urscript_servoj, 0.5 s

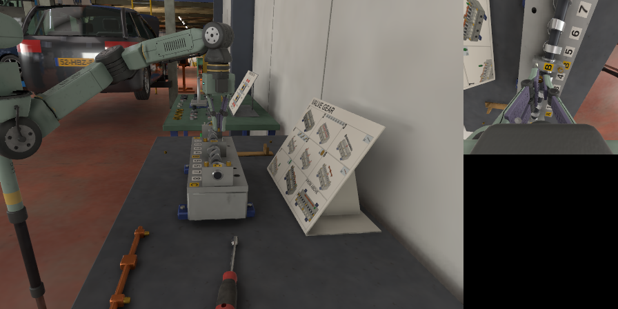R joints -54 117 82 80 65 101 -132, 762 90 204, 0 0 -100, -98 -21 0, 6. Torso joints 600. Base. Camera 729 -797 418, 8 94 -33, 100 -8 2
servoj([-0.9428, 2.0360, 1.4396, 1.3914, 1.1274, 1.7635, -2.3093])
rq_move(242)
set_torso([0.600])
set_base([0.000, 0.000, 0.0000])

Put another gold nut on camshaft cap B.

servoj([-0.8922, 2.0484, 1.4958, 1.3762, 1.1136, 1.7199, -2.6534])
rq_move(254)
